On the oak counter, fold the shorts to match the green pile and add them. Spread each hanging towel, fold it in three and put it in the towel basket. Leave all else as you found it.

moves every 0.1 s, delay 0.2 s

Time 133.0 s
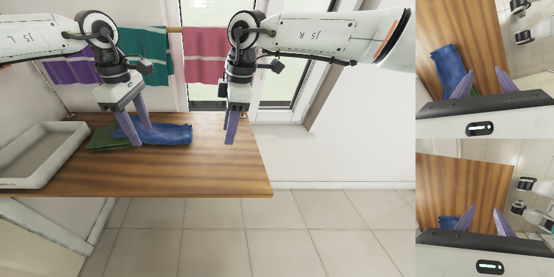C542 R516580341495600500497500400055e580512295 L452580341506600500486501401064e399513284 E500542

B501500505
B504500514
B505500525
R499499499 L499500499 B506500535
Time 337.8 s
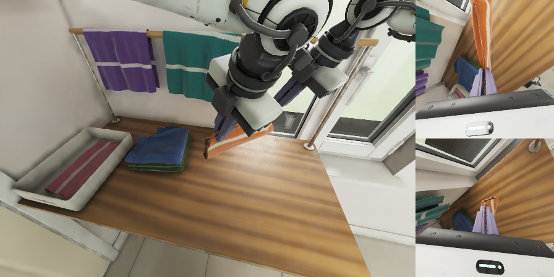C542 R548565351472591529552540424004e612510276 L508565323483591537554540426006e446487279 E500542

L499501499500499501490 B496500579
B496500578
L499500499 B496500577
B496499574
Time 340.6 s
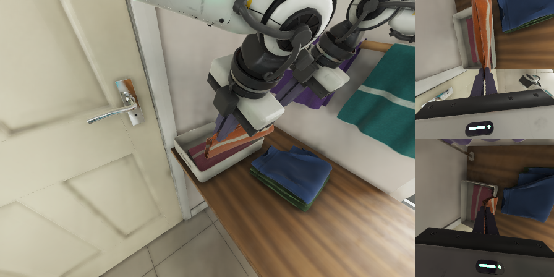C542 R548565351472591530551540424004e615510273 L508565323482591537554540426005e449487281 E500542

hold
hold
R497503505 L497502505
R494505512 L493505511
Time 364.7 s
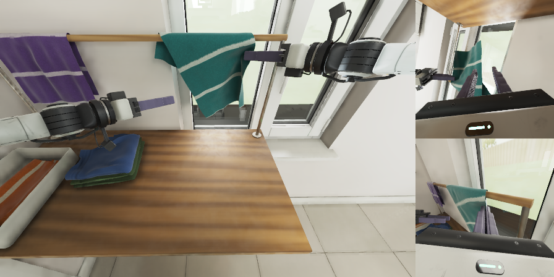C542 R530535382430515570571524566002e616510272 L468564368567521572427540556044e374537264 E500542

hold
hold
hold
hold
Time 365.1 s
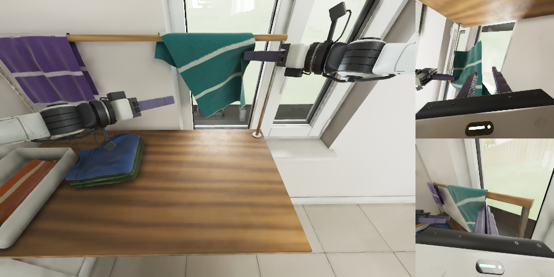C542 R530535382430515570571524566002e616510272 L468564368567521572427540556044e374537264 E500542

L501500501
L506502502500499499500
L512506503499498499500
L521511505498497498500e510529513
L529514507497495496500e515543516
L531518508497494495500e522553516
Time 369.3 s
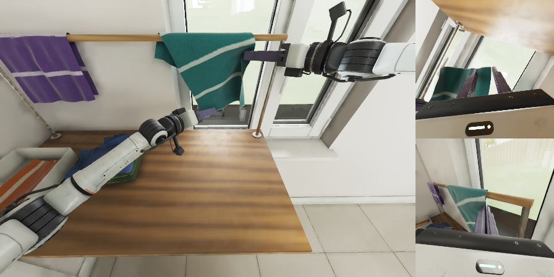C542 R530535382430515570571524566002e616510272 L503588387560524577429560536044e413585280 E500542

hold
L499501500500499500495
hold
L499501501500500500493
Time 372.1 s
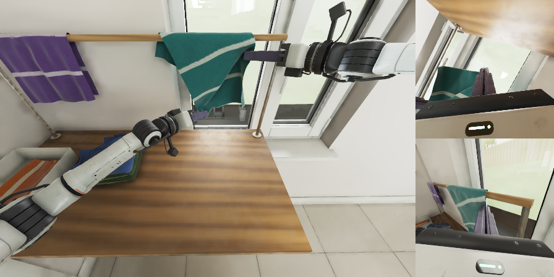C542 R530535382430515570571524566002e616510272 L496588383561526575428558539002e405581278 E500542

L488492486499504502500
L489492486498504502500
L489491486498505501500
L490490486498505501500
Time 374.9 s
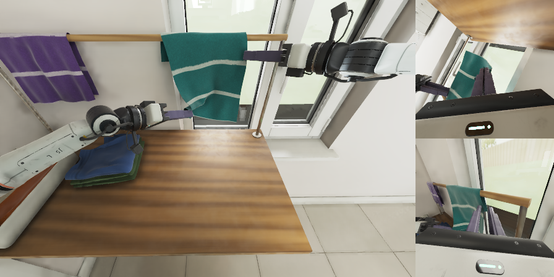C542 R532534382430515570571524566026e616510271 L486579370570534563431557545002e387566273 E500542

R508500490
R510502489499500500504
R511503488498500501500
R510505488497500501504
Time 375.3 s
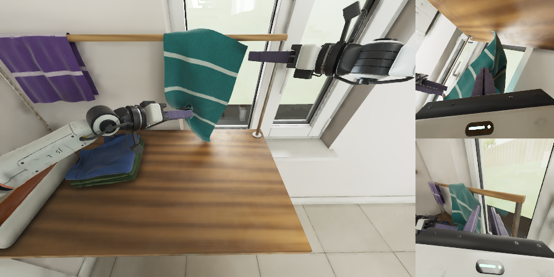C542 R537535377430516570571525566034e620510266 L486579370570534563431557545002e387566273 E500542

R508507490497501501500
R506509493497501502500
R503515496496501503500
R501523498494501504504
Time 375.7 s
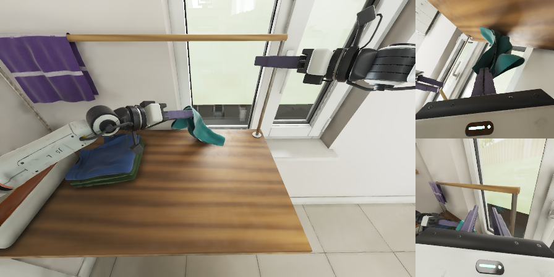C542 R540538373431517570571530563038e623510262 L486579370570534563431557545002e387566273 E500542

R501531499492502505500
R501538499491503506500
R500539499493503505500
R500537500495502503500
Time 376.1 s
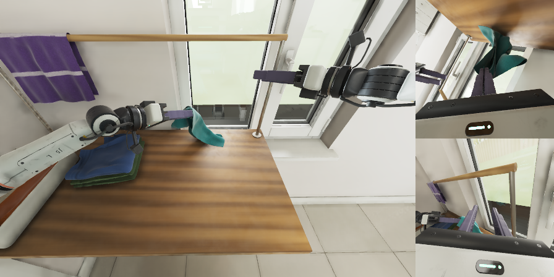C542 R540551372431520570571541557042e625518264 L486579370570534563431557545002e387566273 E500542

R500533501
R499529502
R498524502
R498518501
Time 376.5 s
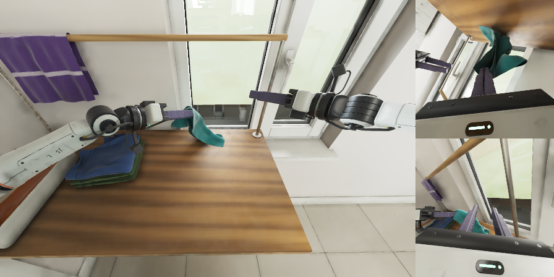C542 R540566373432521570571546554042e627530266 L486579370570534563431557545002e387566273 E500542

R499509501
hold
hold
hold
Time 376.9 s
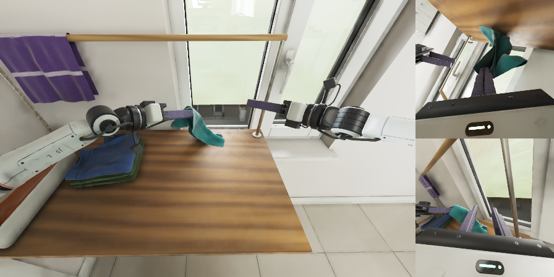C542 R539571373432521570571545554042e626535267 L486579370570534563431557545002e387566273 E500542

hold
R500500499499501501500 L500499499499500500500
R500500499498502502500 L500497498498501500500
R501500498496503502500 L500493497496501500500
R501500498494505503500 L500491496495501501500
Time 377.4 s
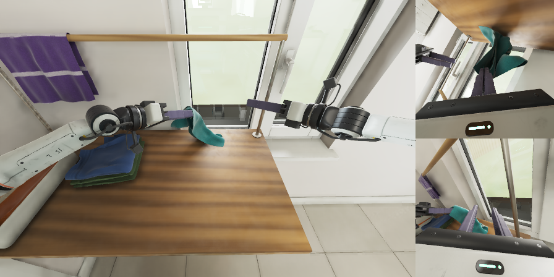C542 R539570373433521571571547553042e627536266 L486578369570535562432558545002e387566273 E500542

R501499497492506504500 L500489494493502501500
R502500496491507504500 L501488493492502500500
R502498495490509505500 L500486492491502500500
R502499494489509505500 L500484491489503500500
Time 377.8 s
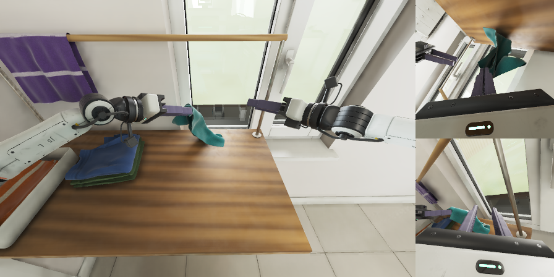C542 R540570371439527575572558538042e628537264 L486573366571542556432562539002e387562275 E500542

R502499494488509506500 L500482490489503500500
R502499493487510506500 L501481490489502499500
R502500492487510506500 L501481489488502499500
R502499493487509506500 L500481489487503499500
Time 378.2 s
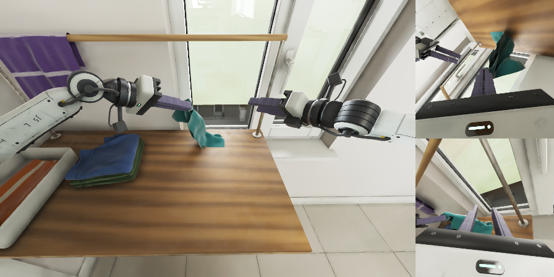C542 R541570368448537577570569514042e629539263 L486565362574550545434569530002e388556278 E500542

R501499493487509506500 L500481489487503499500
R501499492487508506500 L500481489488503499500
R501499491488507506500 L500481489489503499500
R501499491489507506500 L501481489489502498500
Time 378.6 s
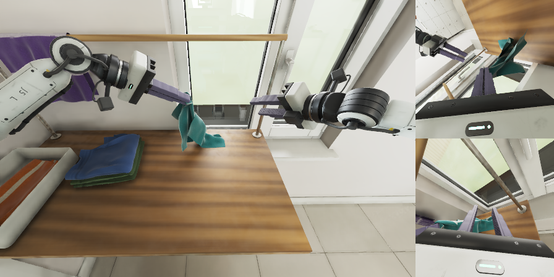C542 R542569365454546576565576493042e628537264 L486557357576556533436574521002e391550282 E500542

R501498491490506506500 L501482489488502497500
R501498491490504506500 L500483489488502496500
R502498490490504508500 L500482489487501496500
R503497490490504509500 L500481488485500496500
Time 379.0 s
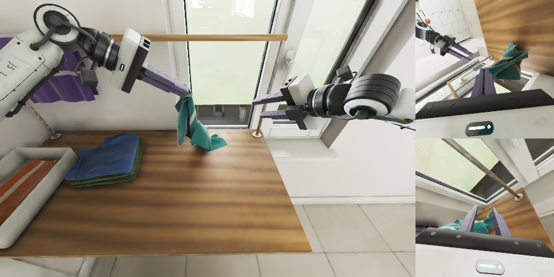C542 R542569361456555571554579473042e629535263 L486548352580557519441580507002e394546285 E500542

R503497489489504510500 L501481487484500495500
R503497488489504511500 L501480488484500494500
R503497488490503512500 L500480488484499493500
R504497488490503512500 L500480487484498493500
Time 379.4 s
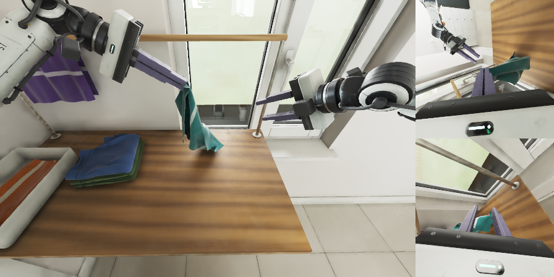C542 R544567356452558565541581458042e630535260 L486541347584555507446584489002e396542287 E500542

R503497487489503512500 L500480487484498494500
R503496487489502511500 L500480488484498494500
R503496488489502511500 L501481488484498494500
R503496488489502511500 L500481488484497495500
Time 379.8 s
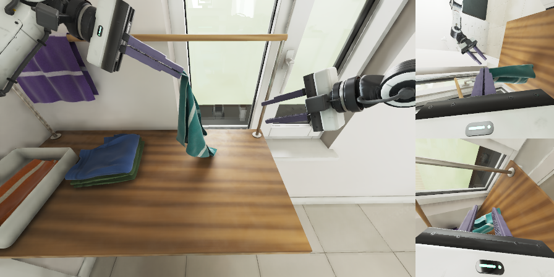C542 R545566350444559558524579443042e633536255 L486532341589546497455583466002e397541288 E500542

R501496487490501510500 L500481489486496496500
R501497487490501508500 L500482489487496496500
R501497487489500508500 L500483489487496496500
R501496487488500508500 L500483490487495497500
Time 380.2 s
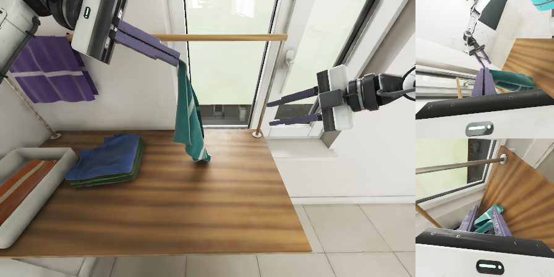C542 R546564345436559550511571431042e634536252 L486523336592539492463576446002e395540287 E500542

R500496486487500508500 L500482490486493497500
R500495485486499509500 L501481489486493497500
R500494485485499510500 L500481489485492497500
R500494484485499510500e500498498 L500481489484491497500
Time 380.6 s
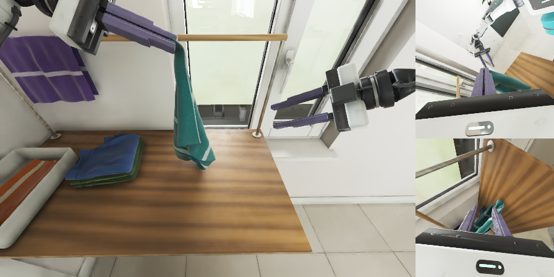C542 R546562338428559538503557418042e635537251 L486515331594533494473564428002e392538284 E500542

R499494484485499510500e501498497 L500482489484491497500
R500494485486499510500 L500482489485491497500
R500494486486499510500 L500483490485491498500e489489489
R500494486487499510500 L500484491486491498500
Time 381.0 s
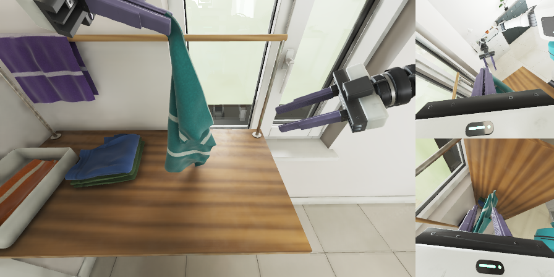C542 R546559331419554524497536407042e635537250 L486507326596528500487545412002e387536280 E500542

R500494487488498509500 L500487492487492498500
R501495489489498508500 L500488493488493498500
R500496491491499506500 L500489494490494498500
R500496493493500505500 L500491494492495499500
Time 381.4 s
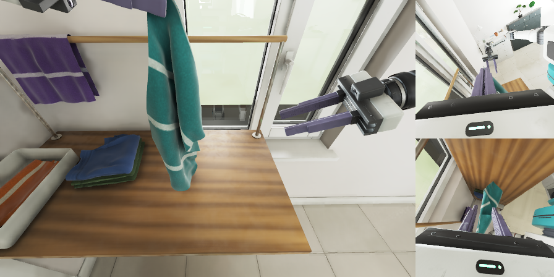C542 R546557326412545512495517402042e635538249 L486502323596526507499526403002e383532275 E500542

R500497494495499504500 L500494496494496499500
R500499497497499502500 L500497498497498500500
R499500499498500501500 L500499500499499500500
L500499500
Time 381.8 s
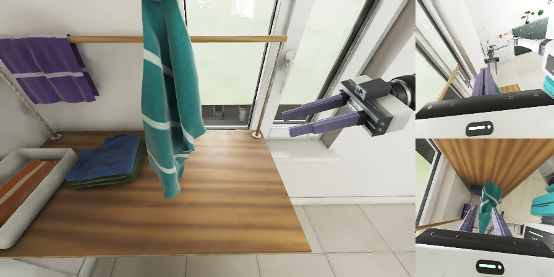C542 R547556323409541508495509401042e635538248 L486499321596526510505517402002e382530274 E500542

hold
hold
hold
hold
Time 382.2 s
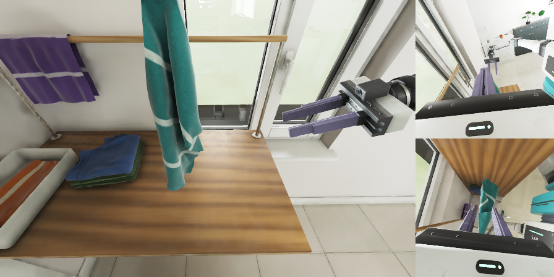C542 R546556323409540508495508400042e635538248 L486499321596526510506517402002e382530274 E500542

hold
hold
hold
hold
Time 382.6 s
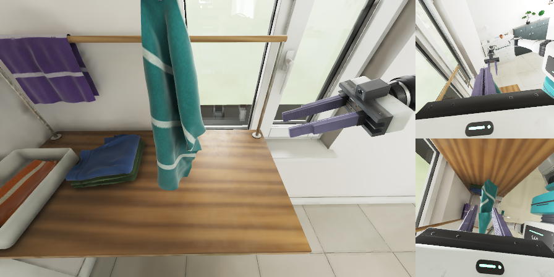C542 R546556323409541508495508400042e635538248 L486498321596526510506517402002e382530274 E500542

hold
hold
hold
hold
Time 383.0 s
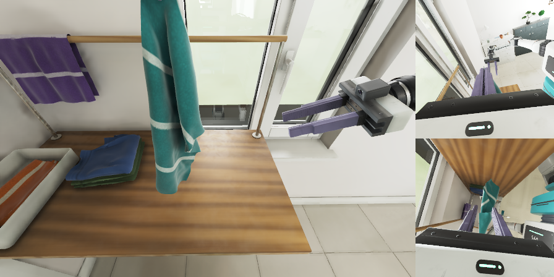C542 R546556323409541508495508400042e635538248 L486498321596526510506517402002e382530274 E500542

hold
hold
hold
hold
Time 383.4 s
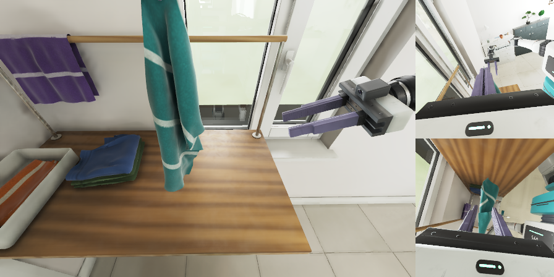C542 R546556323409541508495508400042e635538248 L486499321596526510506517402002e382530274 E500542

hold
hold
hold
hold
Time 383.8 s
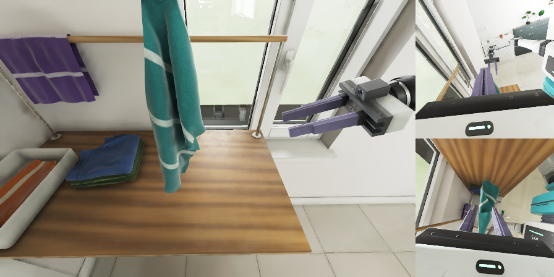C542 R546556323409541508495508400042e635538248 L486499321596526510506517402002e382530274 E500542

hold
hold
hold
hold
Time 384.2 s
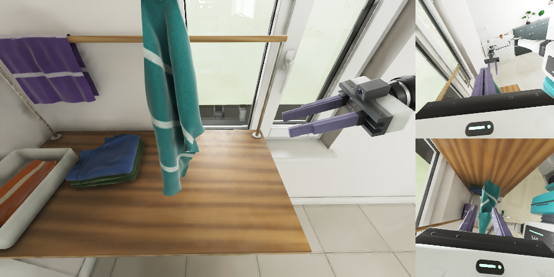C542 R546556323409541508495508400042e635538248 L486499321596526510506517402002e382530274 E500542

hold
hold
hold
hold
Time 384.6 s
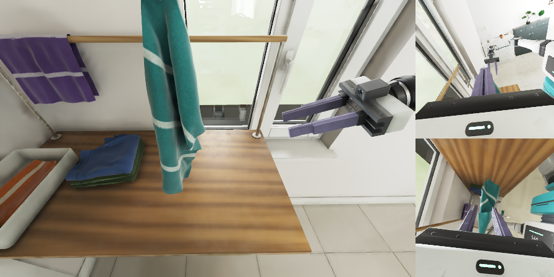C542 R546556323409541508495508400042e635538248 L486498321596526510506517402002e382530274 E500542

hold
hold
hold
hold
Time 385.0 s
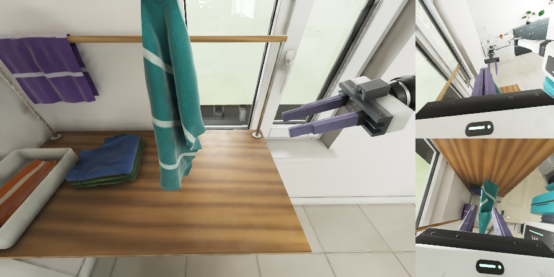C542 R546556323409541508495508400042e635538248 L486499321596526510506517402002e382530274 E500542

hold
hold
hold
hold
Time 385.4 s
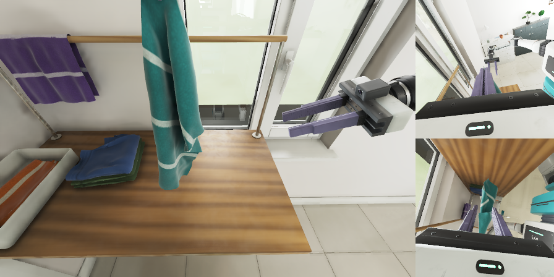C542 R546556323409541508495508400042e635538248 L486498321596526510506517402002e382530274 E500542

hold
hold
hold
hold
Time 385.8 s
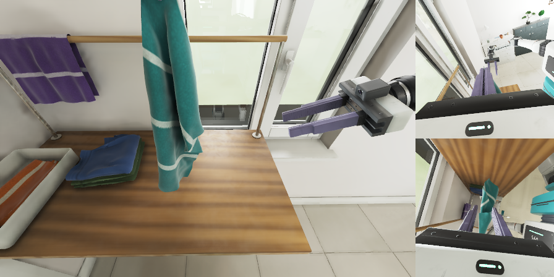C542 R546556323409541508495508400042e635538248 L486498321596526510506517402002e382530274 E500542

hold
hold
hold
hold
